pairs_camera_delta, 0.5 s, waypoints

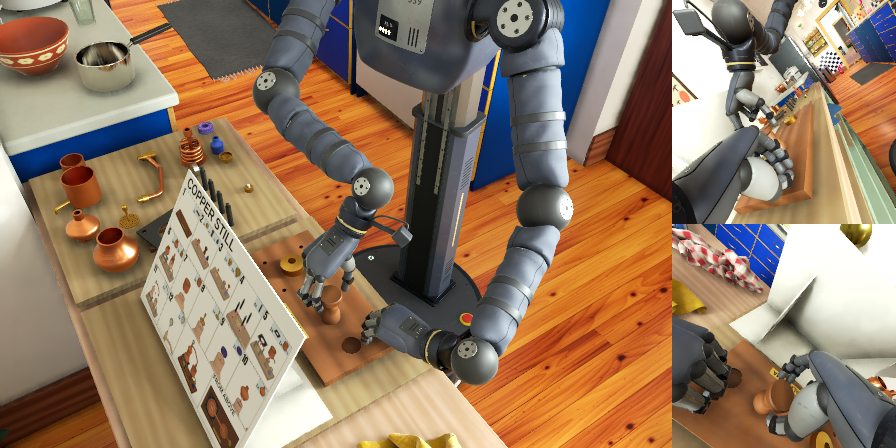R -10 131 1100, 1 71 70, -80 43 -43, 52, tips 15 14 124, 24 80 126, 6 81 125, -10 41 59, -22 41 54. L 86 204 1104, -38 39 84, 65 76 -7, 1, tips 15 -41 123, 21 -56 125, 4 -56 126, -12 -57 122, -27 -59 109. Base. Camera 1758, 0 -72 -70

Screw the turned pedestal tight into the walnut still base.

R: position x=-1 y=+2 z=-1 rotation rx=-0.1 ry=-13.9 rz=-13.4 grip=-2 thumb thumb_x=+0 thumb_y=+1 thumb_z=+0 index index_x=+0 index_y=+0 index_z=+0 middle middle_x=+0 middle_y=-2 middle_z=+0 ring ring_x=+0 ring_y=+0 ring_z=+6 little little_x=+0 little_y=-1 little_z=+4 | L: position x=+0 y=+7 z=+10 rotation rx=+0.2 ry=+0.3 rz=-0.3 grip=+24 thumb thumb_x=-2 thumb_y=+24 thumb_z=+5 middle middle_x=+0 middle_y=+0 middle_z=+0 ring ring_x=+0 ring_y=+0 ring_z=+0 little little_x=+0 little_y=+0 little_z=+0 | base forward=+0 left=+0 turn_left=+0.0
